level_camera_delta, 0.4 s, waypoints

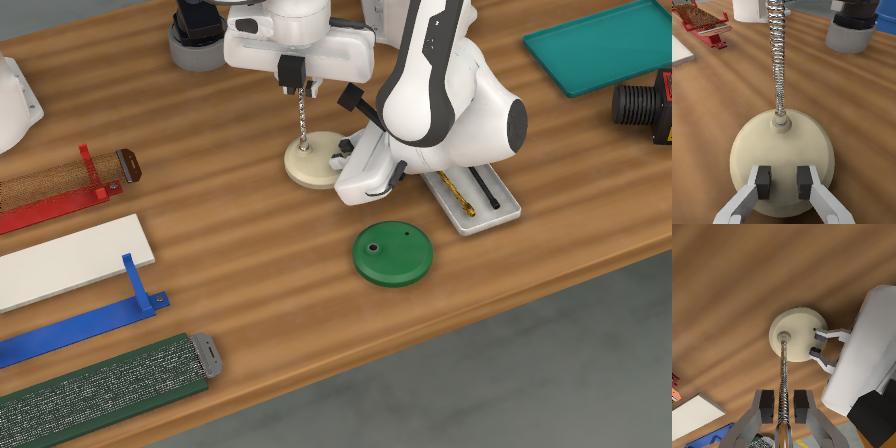R -68 1045 1152, 0 100 0, 98 0 -20, 16. L -10 1158 1133, -81 49 33, 37 0 93, 22. Camera 1188, -1 76 65, 100 2 0

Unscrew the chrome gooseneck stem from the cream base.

R500500500500490500484 L500504501500500499500
